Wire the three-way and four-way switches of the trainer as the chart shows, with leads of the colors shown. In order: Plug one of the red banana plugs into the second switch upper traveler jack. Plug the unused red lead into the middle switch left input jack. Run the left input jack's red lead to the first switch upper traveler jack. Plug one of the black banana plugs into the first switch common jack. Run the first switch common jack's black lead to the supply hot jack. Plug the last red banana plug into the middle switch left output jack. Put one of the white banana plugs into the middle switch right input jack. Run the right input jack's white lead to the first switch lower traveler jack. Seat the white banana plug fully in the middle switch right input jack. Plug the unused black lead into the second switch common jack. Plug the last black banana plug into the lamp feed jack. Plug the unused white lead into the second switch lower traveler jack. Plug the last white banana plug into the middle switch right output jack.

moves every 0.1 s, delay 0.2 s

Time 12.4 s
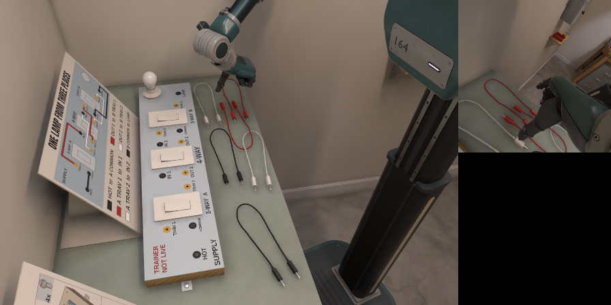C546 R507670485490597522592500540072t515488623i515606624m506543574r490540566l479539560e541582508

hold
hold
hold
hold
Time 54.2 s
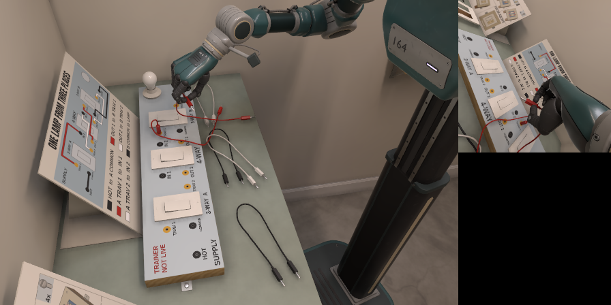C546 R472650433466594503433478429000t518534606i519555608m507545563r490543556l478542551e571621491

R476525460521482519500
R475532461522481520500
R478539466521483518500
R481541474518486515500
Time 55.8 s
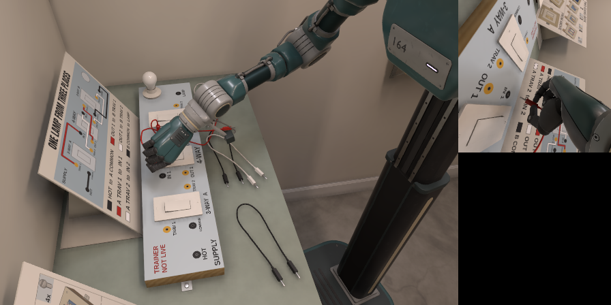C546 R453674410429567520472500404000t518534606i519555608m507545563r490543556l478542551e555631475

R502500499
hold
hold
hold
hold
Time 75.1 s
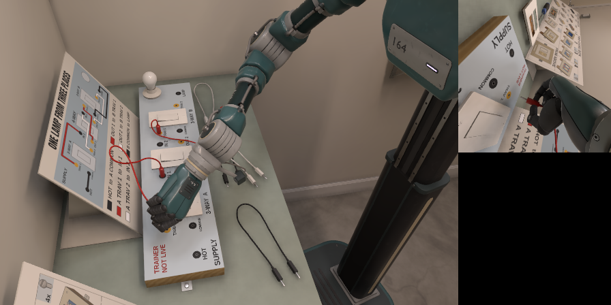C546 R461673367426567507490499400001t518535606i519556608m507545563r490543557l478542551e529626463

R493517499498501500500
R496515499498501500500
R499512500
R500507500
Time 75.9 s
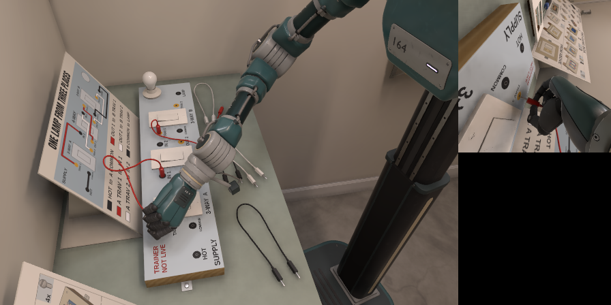C546 R458682367426567506488496401001t518535606i519556608m507545563r490543557l478542551e531628459

Rt501507497i501493496m500500499
Rt501508497i501492496
R502501500t501509496i502491495
R504502501
R506502501
R506502502
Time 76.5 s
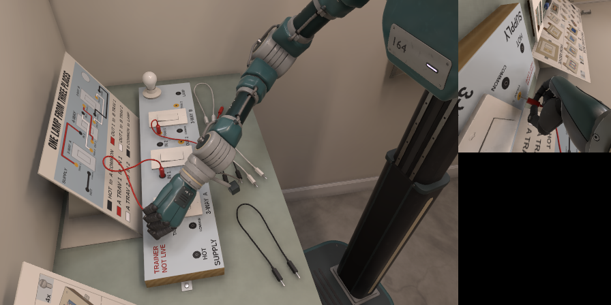C546 R458682367426567506488496401000t517535606i520556608m507545563r490543556l478541551e531629459

R505502502
R504502501t501507497i500492496l500501500
R504502501500500501500t501508496i500491495
R506499502500500503500t501507497i500492495
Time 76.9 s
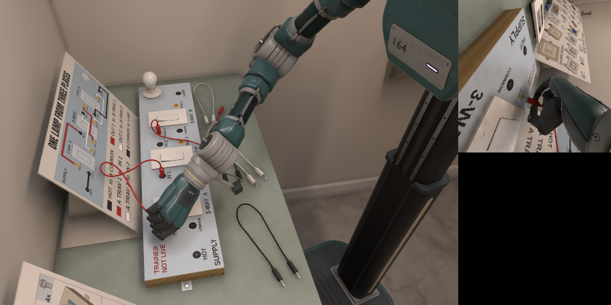C546 R460683368426567506488496401000t518535606i520556608m507545563r490543556l478542551e533629460

R508497501501500505500t502508496i502491494
R509497499502500510500
R508499497503499515500
R509500496503499518500
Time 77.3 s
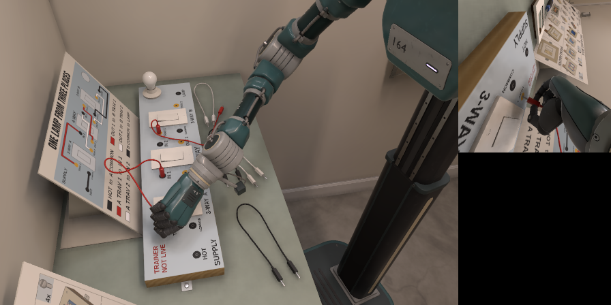C546 R462682369421561507488496401000t518535606i519556608m507545563r490543556l478542551e538632460

R508501496503500517500e536517485
R506501498502500511500
R503501499
hold
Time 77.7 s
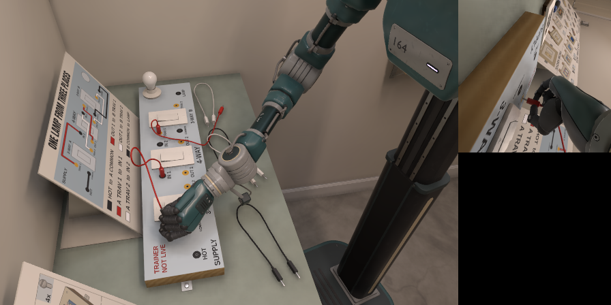C546 R464681368410543509489498401000t518535605i520556608m507545563r490543556l478542551e550638455

hold
hold
hold
hold
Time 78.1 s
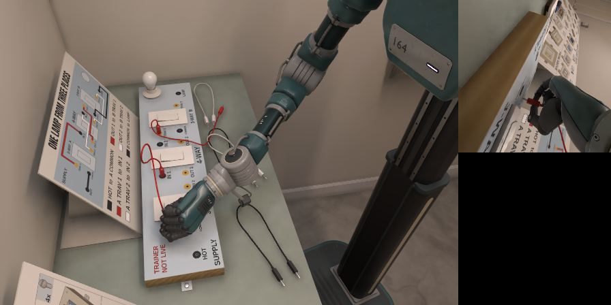C546 R464681368410542509489498401000t518535605i520556608m507545563r490543556l478542551e551638455

hold
hold
R499501500t502510495i502489493
R497501500t503517491i503483489m500500501l501499501
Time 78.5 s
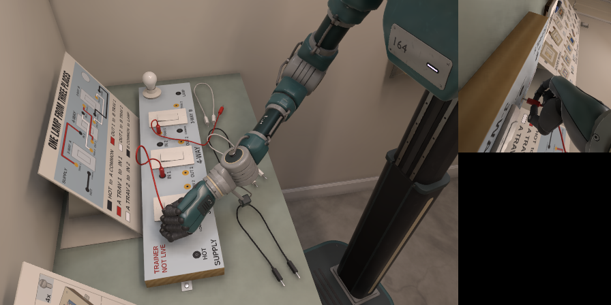C546 R464681368410542509489498401000t518535605i520556608m507545563r490543556l478542551e551638455

R498503499t503520489i504481487
R501505499t503520488i504481486
R504505500
R505505502t504519489i504480486m500500499l500501500
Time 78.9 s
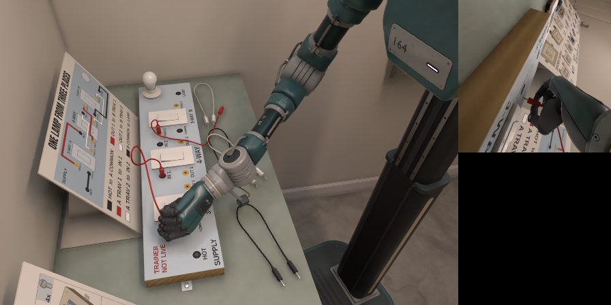C546 R462682368410542509489497401000t517537605i519555608m507545563r490543556l478541551e551638454

hold
hold
hold
hold
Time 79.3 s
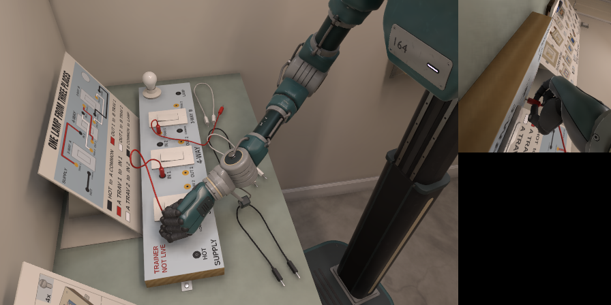C546 R463683369410542509489497401000t517537605i519556608m507545563r490543556l478542551e552639454

hold
hold
hold
hold
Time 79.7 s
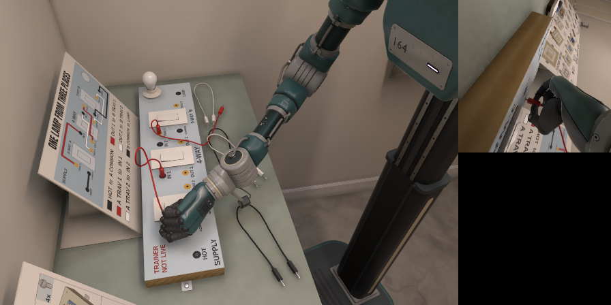C546 R463683369410542509489497401000t517537605i519556608m507545562r490543556l478542551e552639454

R501504501
R500506502
R502508502
R503511504
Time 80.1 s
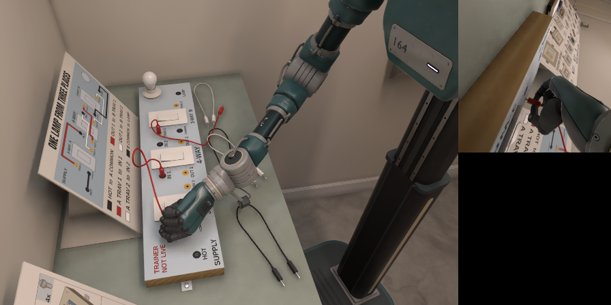C546 R463683369410542509489497401000t517537605i519556608m507545562r490543556l478542551e552639454

R504513505
R505514505
hold
hold
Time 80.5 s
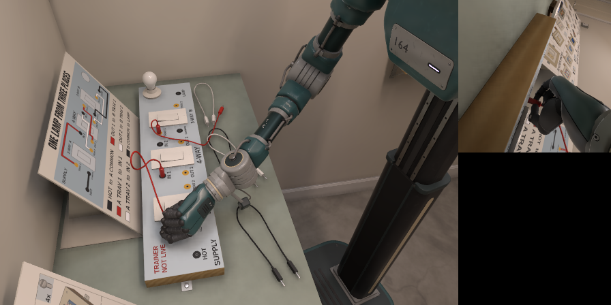C546 R463685369410542508489496401000t516537604i518556608m507545562r490543556l478542551e554640453

hold
hold
R502503501t504515492i504482488
R501497498t504513493i504484489
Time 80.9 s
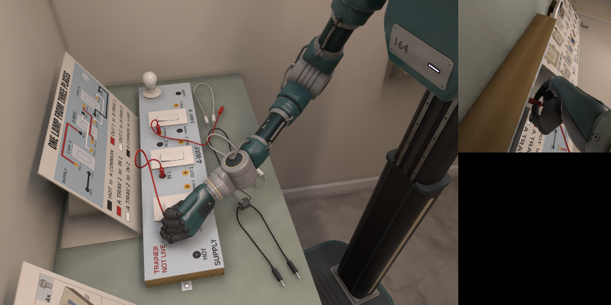C546 R463685369410542508489496401000t516538604i518556609m507545562r490543556l478542551e554640452

R501497498t503511495i503485491
Rt502511495i503487492
R502498499t501507497i502490494l500500499
Rt500503499i501494497
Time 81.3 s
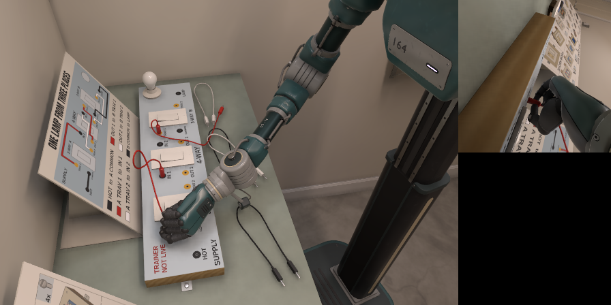C546 R463684369410543509489498401000t517537605i518556609m507545562r490543556l478542551e553639453

hold
Ri501495497
Rt500502499i500498499
Rt500500499i500500499
Rt500499500i500501500
Rt500498500i500501499
Rt500498500i500502500
Rt500494500i499507499m500499502r500499502l500499501
Rt500492501i499509499m500499506l500499503
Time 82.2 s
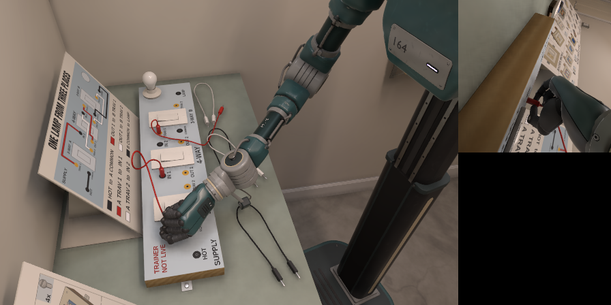C546 R463684369410542509489498401004t517533606i518559609m507545562r490543556l478542550e553639453

Rt500494501i499506499m500498507r500498506l501498506
Rt500499500m500499507r500499504l501499504
Rt500501500m500500506r500497504
R505497499r500498503l501499503
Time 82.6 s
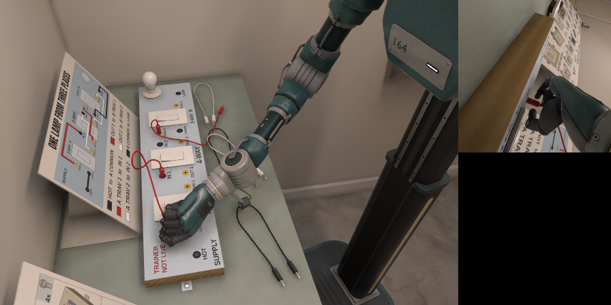C546 R463684369410542509489498401014t517526606i517567608m507543570r490541561l478540555e553639453

R509494499r500499503
R516492499500500498500r500500502l501499503
R520491498500500496500r500500502l500500502
R523488497499500493500r500501501
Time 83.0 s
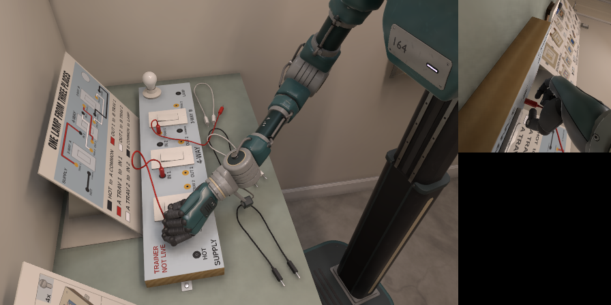C546 R467682368410544509489498401013t517527606i517567608m507543574r490539564l479539558e553639455

R523485498499500490500r500501501
R519481498499500488500
R514480498499500489500
R509487498500500493500
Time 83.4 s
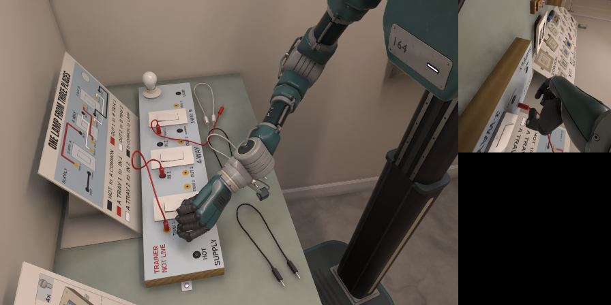C546 R476676367417555508489498401013t517527606i517567608m507543574r490540566l479539559e549635462

R504495499
hold
hold
hold
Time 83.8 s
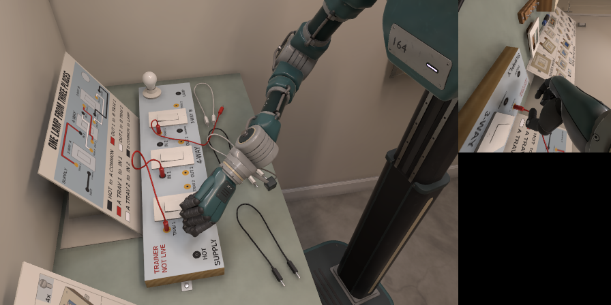C546 R478673367420560508489498401013t517527606i517567608m507543574r490540566l479539560e546634463

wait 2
R507498502498501498500
R515495504495502495500
R524494506488502489500
R530493506481501482500
R532496503477500476500
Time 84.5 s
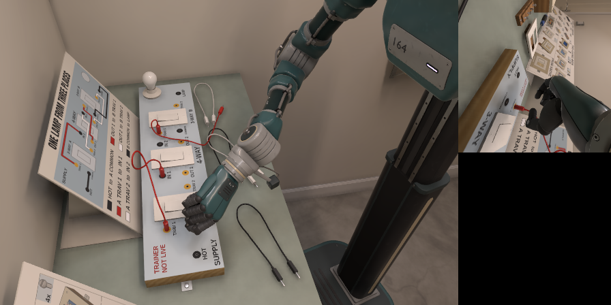C546 R482672368424565506487494401013t517527606i517567608m507543574r490540566l479539560e549633467

R529499499476500472500
R527502495479499469500
R525504493482498468500
R526505491486499467500
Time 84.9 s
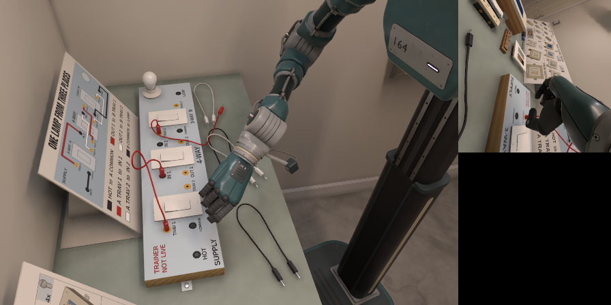C546 R495672368451585481479467408013t517527606i517567608m507543574r490540566l479539560e550628477

R528506491491500465500
R533506489498503464500
R536507487504506465500
R540506485510511470500
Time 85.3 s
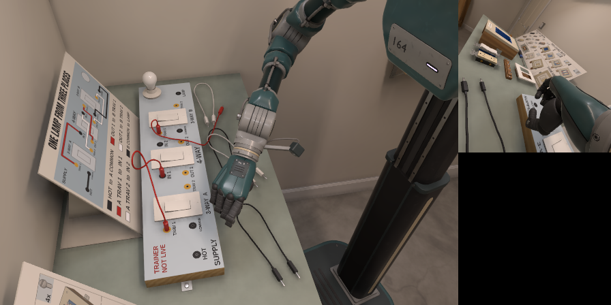C546 R508674363495593464462465414013t517527606i517567608m507543574r490540566l479539560e540623479

R538505487514516478500
R534505489514520488500e536528474
R529505491512522495500
R524506493509522500500
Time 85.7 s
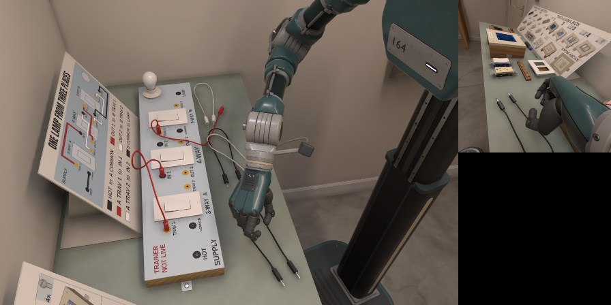C546 R525677358527593475438497421013t517527606i517567608m507543574r490540566l479539560e549632469

R521509494506521504500
R516515495504519506500
R512520496503515506500
R508521498502509505500
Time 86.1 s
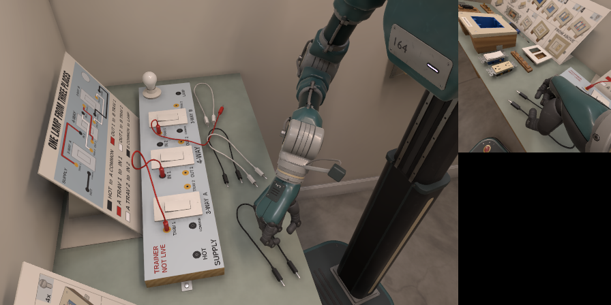C546 R534680356520596479417505445013t517527606i517567608m507543574r490540566l479539560e569640459

R505517499501504503500
R502510499
hold
hold
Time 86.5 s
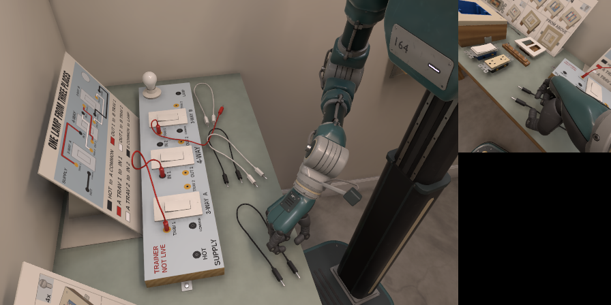C546 R537688356513597479411502455013t517527606i517567608m507543574r490540566l479539560e577640457

hold
hold
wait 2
R503506495500501500500e501501497
R506512491500503500500e505502491
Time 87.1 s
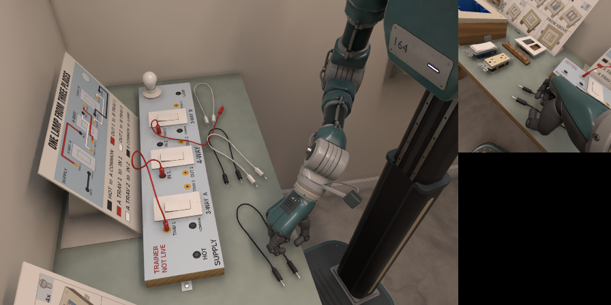C546 R537688356512597479411502455013t517527606i517567608m507543574r490540566l479539560e577640457

R507515489500503500500
R507516490500503500500
R505513493
R502510497
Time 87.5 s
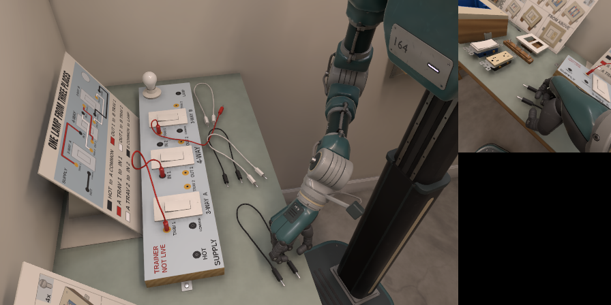C546 R539694352512597479409502459013t517527606i517567608m507543574r490540566l479539560e580641452

R499508498
R498507498
R498505498
R498503498
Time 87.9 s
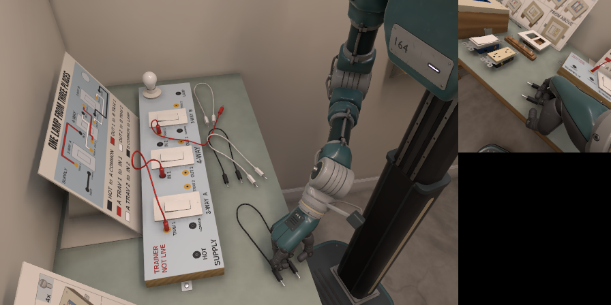C546 R539698351512597478409502459013t517527606i517567608m507543574r490540566l479539560e580642451

hold
hold
hold
Rt500505500i501495500
